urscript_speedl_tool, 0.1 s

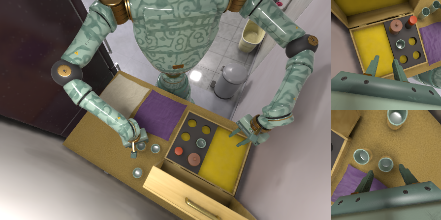R -153 797 142, 3 100 -8, -93 0 -36, 71. L 290 680 136, -34 91 -22, -54 1 84, 38. Base. Camera 880, -2 93 38, 100 2 0

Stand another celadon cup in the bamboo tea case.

speedl(in_tool([0.010, 0.000, 0.120, 0.00, 0.00, 0.00]), a=5) # right
rq_move(91) # right
speedl(in_tool([0.000, 0.000, 0.000, 0.00, 0.00, 0.00]), a=5) # left
rq_move(167) # left
set_base([0.000, 0.000, 0.00])
